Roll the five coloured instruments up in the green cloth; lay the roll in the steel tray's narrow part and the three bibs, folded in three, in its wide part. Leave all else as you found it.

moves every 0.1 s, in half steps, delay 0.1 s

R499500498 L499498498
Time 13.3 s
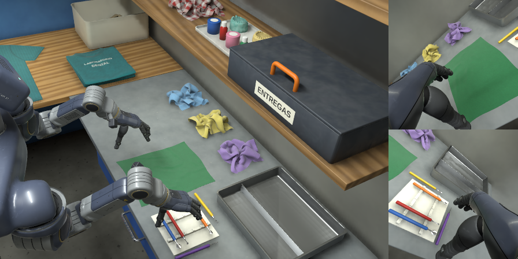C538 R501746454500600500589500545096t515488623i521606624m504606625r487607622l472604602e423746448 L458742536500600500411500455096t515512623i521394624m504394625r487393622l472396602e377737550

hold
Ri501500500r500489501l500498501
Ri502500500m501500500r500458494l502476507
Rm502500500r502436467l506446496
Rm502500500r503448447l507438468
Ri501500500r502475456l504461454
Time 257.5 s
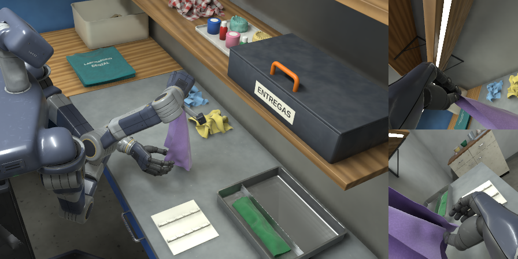C538 R492750523596523514515500401034t515523624i521571625m504571626r488572622l472573609e419760473 L502686535486571569455558432000t514456624i522451625m505452626r487454622l472451609e437713496

hold
Rt500505500i500495500m500494500r500495500l500495500
Rt500504500i500495500m500494500r500495500l500495500
Rt500504500i500495500m500494500r500495500l500495500
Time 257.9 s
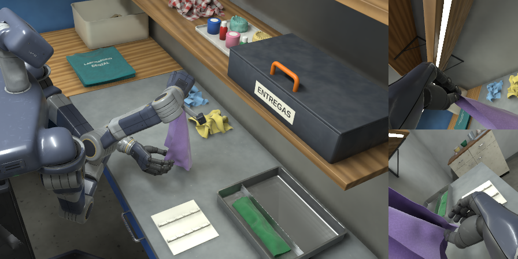C538 R492750523596523514515500401022t515528624i521566625m504564626r488566622l472568609e419760473 L502686535486571569455558432000t514456624i522451625m505452626r487453622l472451609e437713496

Rt500504500i500495500m500494500r500495500l500494500
Rt500504500i500495500m500494500r500495500l500494500
Rt500504500i500495500m500494500r500495500l500494500
Rt500504500i500495500m500494499r500495500l500494500
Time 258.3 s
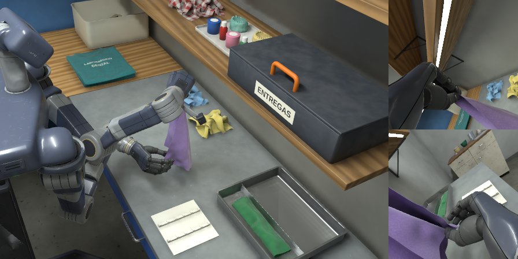C538 R492750523596523514515500401009t515533624i521559626m504556626r488559622l472560609e419760473 L502686535486571569455558432000t514456624i522451625m505452626r487454622l472451609e437713496

Rt500504500i500495500m500494499r500495500l501494500
Rt500504500i500495500m500494500r500495500l501494500
Rt500504500i500494500m500495500r500495500l500494500
Rt500505500i500494499m500496500r500494500l500494500
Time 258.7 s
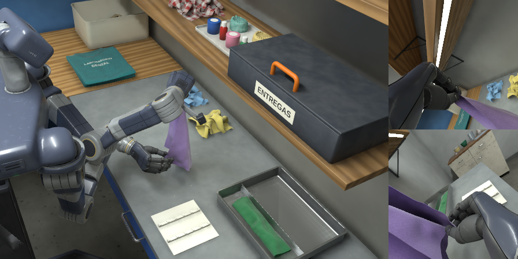C538 R492750523596523514515500401000t515537624i521554626m504550626r488554622l473553610e419760473 L502686535486571569455558432000t514456624i522451625m505452626r487453622l472451609e437713496

Rt500505500i500494499r500494500
Rt500507499i500494498
Rt500510497i499494498m501496498
Rt502522491i498488495m501492496
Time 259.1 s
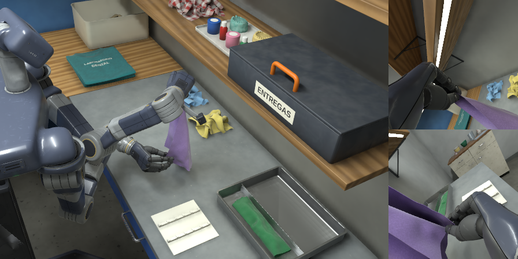C538 R492750523596523514515500401000t515537626i522551626m504550627r488547622l472548609e419760473 L502686535486571569455558432000t514456624i522451625m505452626r487453622l472451609e437713496

Rt503533485i498482492m501489494
Rt504535483i498481491m501488493
hold
Rm503489494
Rt503532484
